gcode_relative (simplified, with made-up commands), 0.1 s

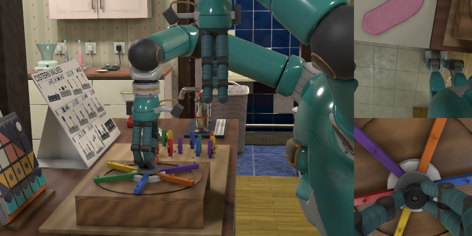R 490 13 117, 0 0 -100, 23 97 0, 16, tips 0 -17 144, 12 17 146, -12 16 146. L 345 296 324, 0 0 -100, 0 -100 0, 126, tips 0 75 145, 12 -74 147, -12 -74 147. Base. Camera 353 1223 466, 6 -98 -20, -100 -6 -2

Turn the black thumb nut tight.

T1 G91 G1 X0.0 Y0.5 Z0.0 A-0.3 B0.0 C-12.1 S1.5
